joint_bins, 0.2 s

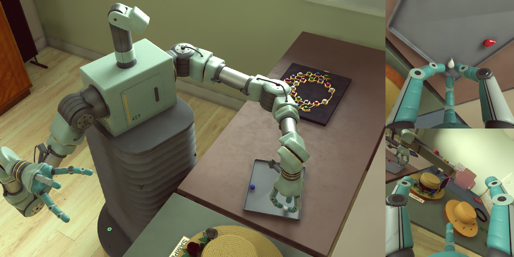R joints -6 38 75 143 -105 95 -126, 314 -385 293, 90 43 -7, 43 -90 5, 142, tips 0 -82 147, 71 41 147, -71 41 147. L joints 83 25 -82 67 -135 113 117, 613 182 44, 0 0 -100, -37 93 0, 22, tips 0 19 147, 16 -10 147, -16 -9 147. Torso joints 246. Base. Camera 1154 -557 1222, -60 43 -68, 62 78 -6

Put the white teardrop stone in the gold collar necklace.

128 128 128 128 128 128 128 255 128 128 128 128 128 128 128 128 128 128 129 128 129 128 128 128 40 128 128 128 128 128 128 128 128 128 128 128 128 128
